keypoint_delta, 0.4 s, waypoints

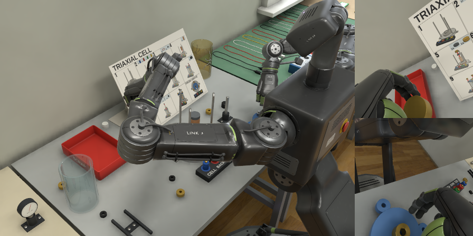R 364 887 1199, 3 100 0, -22 1 -98, 51, tips 15 14 124, 24 80 125, 6 80 125, -10 40 66, -22 39 60. L -113 755 1019, 0 100 1, 88 0 -48, 40, tips 16 -18 124, 24 -73 125, 6 -73 125, -10 -43 56, -22 -42 51. Base. Camera 965, 0 62 79, 100 -1 0

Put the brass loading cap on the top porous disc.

R500500500501500505500500495t500500500i500500500m500501500r500500500l500500500 L649437536483501501516501498t501479495i499511498m500510497r500501501l500500500
